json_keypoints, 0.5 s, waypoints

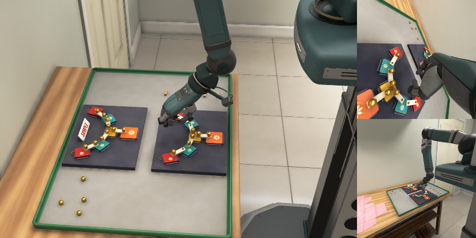R 448 64 68, 9 -20 -98, 91 42 0, 9, tips 18 30 107, 18 64 108, 6 43 74. Base. Camera 340 1045 945, 8 -75 -66, -100 -10 -1
{"arm": {"points": [437.2, 87.4, 184.7, 434.9, 57.8, 67.6, 461.3, 70.1, 67.6], "thumb": [17.7, 29.7, 106.6], "index": [17.6, 64.1, 107.9], "middle": [6.0, 43.4, 73.9]}, "base": [0.0, 0.0, 0.000]}

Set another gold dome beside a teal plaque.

{"arm": {"points": [435.3, 87.5, 185.7, 433.5, 58.0, 68.5, 459.4, 70.1, 68.5], "thumb": [17.7, 29.5, 106.5], "index": [17.3, 63.8, 107.7], "middle": [6.0, 43.6, 74.2]}, "base": [23.5, 0.0, 0.000]}
